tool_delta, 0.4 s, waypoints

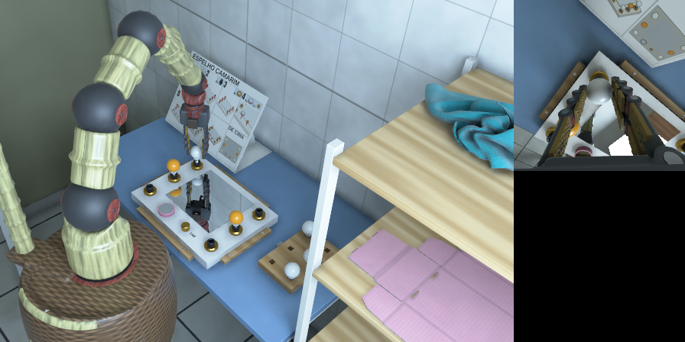R -154 1197 1462, 1 100 1, 100 0 -10, 42. Base. Camera 1307, 3 66 75, 100 -5 0

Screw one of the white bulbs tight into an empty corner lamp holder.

R500500500500500499512 B500500500
